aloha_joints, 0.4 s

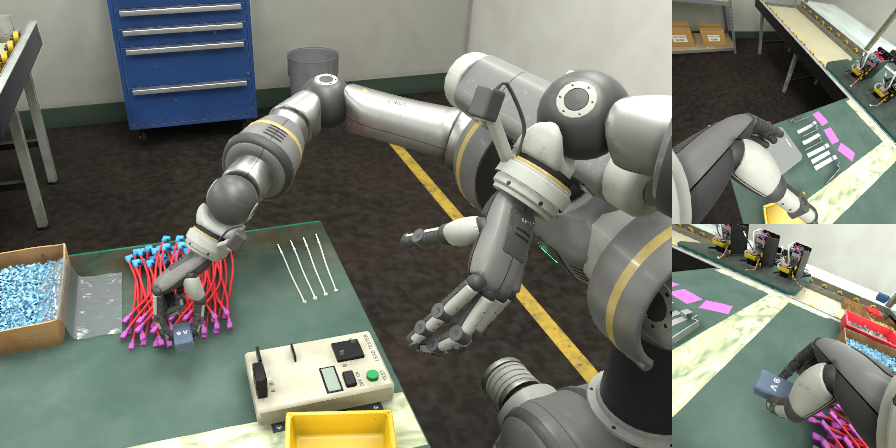R joints -35 131 74 103 68 -45 74, 802 -132 93, 1 37 -93, 100 -3 0, 12, tips 13 22 104, 13 56 105, 5 38 53, -9 34 48, -18 34 44. L joints 46 127 42 131 -75 77 -21, 603 208 363, 61 -48 -63, -25 -87 42, 81, tips 13 10 103, 18 -89 104, 3 -89 105, -11 -90 102, -24 -88 86. Torso joints 60. Camera 809 627 706, -26 -82 -51, -95 30 0
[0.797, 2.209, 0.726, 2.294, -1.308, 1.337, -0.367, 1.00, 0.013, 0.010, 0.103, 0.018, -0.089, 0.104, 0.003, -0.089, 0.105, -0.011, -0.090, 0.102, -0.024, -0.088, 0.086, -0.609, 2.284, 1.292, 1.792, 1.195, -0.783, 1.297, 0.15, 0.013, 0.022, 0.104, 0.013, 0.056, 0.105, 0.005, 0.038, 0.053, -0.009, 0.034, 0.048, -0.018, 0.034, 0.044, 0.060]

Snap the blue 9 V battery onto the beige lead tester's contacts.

[0.797, 2.209, 0.726, 2.294, -1.308, 1.337, -0.367, 1.00, 0.013, 0.010, 0.103, 0.018, -0.089, 0.104, 0.003, -0.089, 0.105, -0.011, -0.090, 0.102, -0.024, -0.088, 0.086, -0.597, 2.247, 1.297, 1.777, 1.522, -0.695, 0.797, 0.00, 0.014, 0.037, 0.100, 0.015, 0.042, 0.101, 0.005, 0.038, 0.053, -0.009, 0.034, 0.047, -0.018, 0.034, 0.044, 0.060]
